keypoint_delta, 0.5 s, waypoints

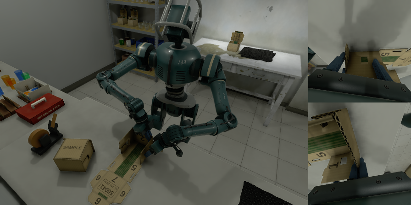R -18 710 596, 32 93 -19, 50 1 87, 2. L -2 727 540, -43 87 25, -68 -12 -72, 81. Base. Camera 782, 0 62 79, 100 0 0

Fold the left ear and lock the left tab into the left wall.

R501500499503501506498500499 L484513464497500491479486518 B500500500
